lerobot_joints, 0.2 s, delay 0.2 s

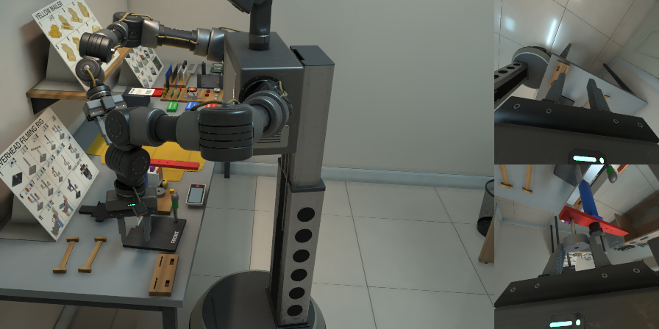R joints 100 8 -92 86 -53 35 64, 473 106 337, -33 58 -74, -87 -49 0, 45. L joints 131 64 -134 117 -77 13 -130, 419 461 257, 0 0 -100, 100 4 0, 42. Torso joints 772. Base. Camera 338 1418 1002, -16 -85 -50, -99 16 4
{"right_j1.pos": 100.3, "right_j2.pos": 7.7, "right_j3.pos": -91.6, "right_j4.pos": 85.9, "right_j5.pos": -53.0, "right_j6.pos": 34.7, "right_j7.pos": 63.9, "right_grip.pos": 41, "left_j1.pos": 131.3, "left_j2.pos": 64.0, "left_j3.pos": -133.8, "left_j4.pos": 117.1, "left_j5.pos": -77.2, "left_j6.pos": 12.6, "left_j7.pos": -129.9, "left_grip.pos": 38, "t1.pos": 772.2, "forward.pos": 0.0, "left.pos": 0.0, "turn_left.pos": 0.0}

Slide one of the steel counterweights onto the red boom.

{"right_j1.pos": 99.4, "right_j2.pos": 7.7, "right_j3.pos": -92.0, "right_j4.pos": 85.9, "right_j5.pos": -52.6, "right_j6.pos": 33.9, "right_j7.pos": 63.4, "right_grip.pos": 32, "left_j1.pos": 131.3, "left_j2.pos": 64.0, "left_j3.pos": -133.8, "left_j4.pos": 117.1, "left_j5.pos": -77.2, "left_j6.pos": 12.6, "left_j7.pos": -129.8, "left_grip.pos": 38, "t1.pos": 772.3, "forward.pos": 0.0, "left.pos": 0.0, "turn_left.pos": 0.0}
